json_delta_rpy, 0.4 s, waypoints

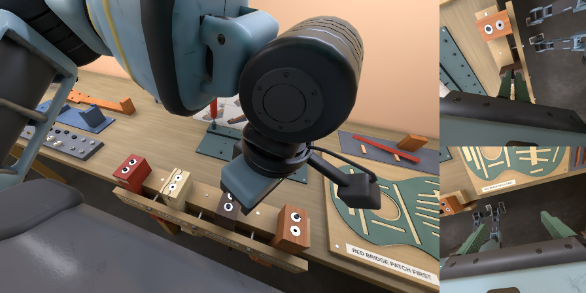R 291 -365 302, 0 0 -100, 0 -100 0, 110. L 318 14 182, 0 1 -100, -87 50 0, 9. Base. Head 20 48. Camera 189 27 446, 63 23 -74, 34 -94 0

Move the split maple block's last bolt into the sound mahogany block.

{"right": {"position": {"x": 0.1, "y": 0.0, "z": 0.0}, "rotation": {"roll": 0.1, "pitch": 0.0, "yaw": 0.0}}, "left": {"position": {"x": 0.3, "y": -92.0, "z": -7.3}, "rotation": {"roll": -0.3, "pitch": 0.2, "yaw": -8.0}, "grip": 0.00}, "base": {"forward": 0.0, "left": 0.1, "turn_left": 0.0}, "head": {"pan": -0.1, "tilt": 0.0}}
